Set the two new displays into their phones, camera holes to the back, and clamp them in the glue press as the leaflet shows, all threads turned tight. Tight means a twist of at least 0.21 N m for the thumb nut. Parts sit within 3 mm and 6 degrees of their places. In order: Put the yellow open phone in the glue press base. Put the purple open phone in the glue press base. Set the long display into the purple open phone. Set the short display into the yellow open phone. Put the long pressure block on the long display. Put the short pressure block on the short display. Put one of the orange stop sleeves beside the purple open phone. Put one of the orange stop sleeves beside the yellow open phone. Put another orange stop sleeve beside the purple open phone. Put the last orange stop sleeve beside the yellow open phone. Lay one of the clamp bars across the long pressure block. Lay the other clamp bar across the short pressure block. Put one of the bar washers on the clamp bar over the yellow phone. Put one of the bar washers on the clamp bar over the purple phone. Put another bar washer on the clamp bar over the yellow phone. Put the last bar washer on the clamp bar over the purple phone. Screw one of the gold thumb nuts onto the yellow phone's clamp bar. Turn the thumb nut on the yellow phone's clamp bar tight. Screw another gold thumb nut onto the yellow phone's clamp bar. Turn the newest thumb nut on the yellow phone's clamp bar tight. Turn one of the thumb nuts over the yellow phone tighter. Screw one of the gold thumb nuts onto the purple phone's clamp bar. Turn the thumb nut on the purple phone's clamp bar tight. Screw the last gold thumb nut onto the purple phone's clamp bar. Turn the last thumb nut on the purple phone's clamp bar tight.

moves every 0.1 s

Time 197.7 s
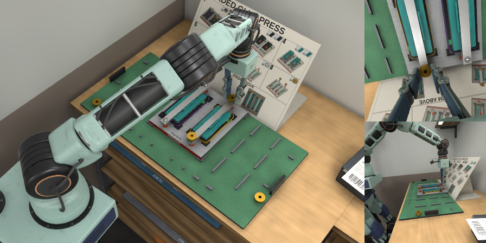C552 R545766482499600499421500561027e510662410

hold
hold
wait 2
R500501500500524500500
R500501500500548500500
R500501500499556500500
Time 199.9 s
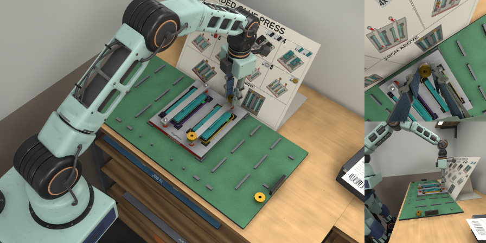C552 R546766482500600500543500410027e490654430

R498503500500558500500
R498503500499557500500
R498503500499557500500
R498503500499556500500
R498503500499557500500
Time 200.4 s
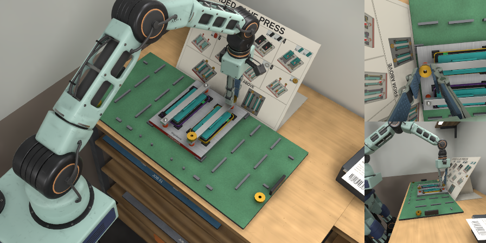C552 R546766482500600500440500420027e484655436

R497503500499558500500
R497504500499558500500
R497504500499557500500
R497504499499557500500
R497504499499557500500
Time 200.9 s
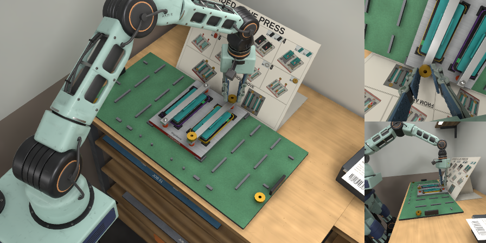C552 R546766482500600500401500517027e478658442

R497504499499557500500
R496504499499553500500
R496504499499533501500
R496504499499511501500
hold
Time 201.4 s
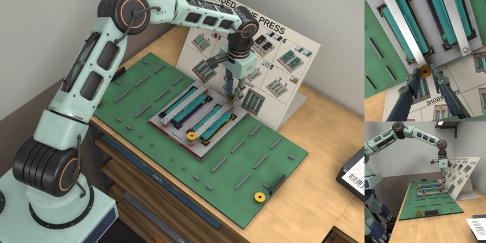C552 R546766482500600500438500579027e475661446

hold
hold
hold
R500500500500500500500
hold
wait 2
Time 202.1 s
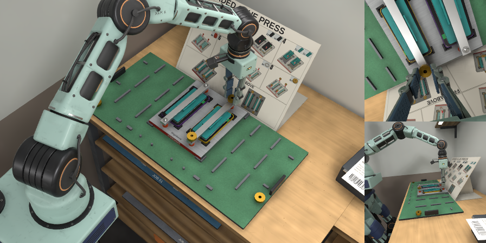C552 R546766482500600500439500579027e475661446

R498502500499474501510
R497504500499449501500
R497503500500441501500
R499500500500440501500
R501499500500440501500
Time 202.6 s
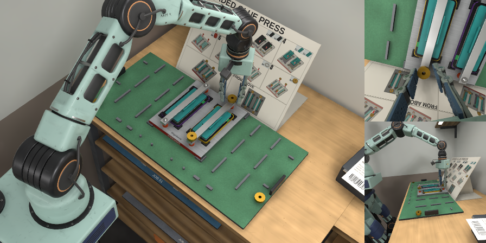C552 R545767482500600499400500508037e479658442

R501500500500441501500
R500500500501441500500
R500499500501441500500
R500499500501441501500
R501500500500441501500
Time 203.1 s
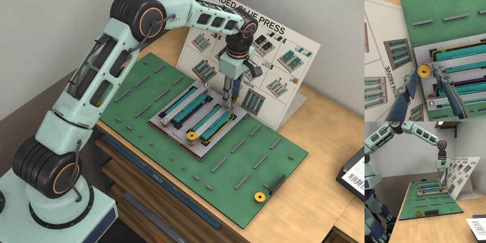C552 R545767482500600500449499414037e485655436

R501500500500441501500
R500500501501441501500
R500500500501441500500
R500500499500441500500
R500499500500441500500
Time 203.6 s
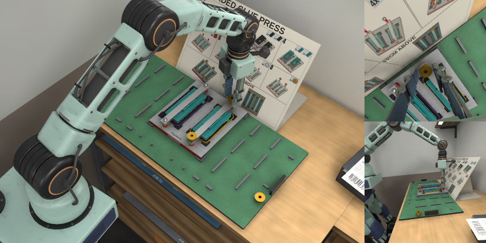C552 R545767482500600500556500417037e491654429

R501500500500441501500
R501500500500440501500
R500500500500441501500
R500500500501441500500
R500500500501441500500
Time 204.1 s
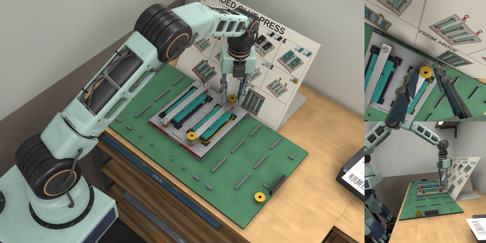C552 R545767482499600499599501515037e498655423

R500500500500441500500
R500500500500442500500
R500500499500442500500
R501500499500441501500
R501500500500441501500
